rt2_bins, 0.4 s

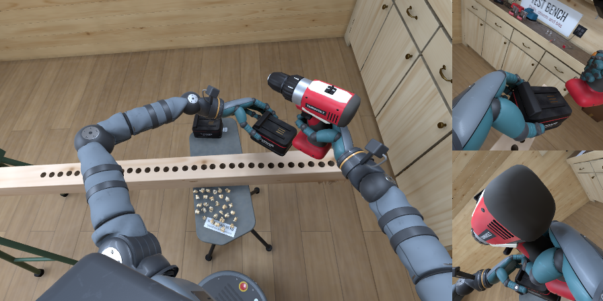R 537 164 1198, -29 94 -18, 96 29 0, 0, tips 14 41 119, 17 55 122, 5 46 121, -11 51 120, -27 64 109. L 521 260 1093, 10 -85 -52, -99 -14 4, 69, tips 18 -8 125, 21 -93 126, 4 -92 125, -13 -92 121, -29 -90 109. Camera 198 -4 1706, 27 41 -87, 72 -69 -10

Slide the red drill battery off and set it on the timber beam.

0 128 129 128 128 128 128 255 128 128 128 128 128 128 128 128 128 128 128 128 128 128 128 122 131 122 128 126 129 110 127 128 128 128 128 128 128 128 128 128 128 128 128 128 128
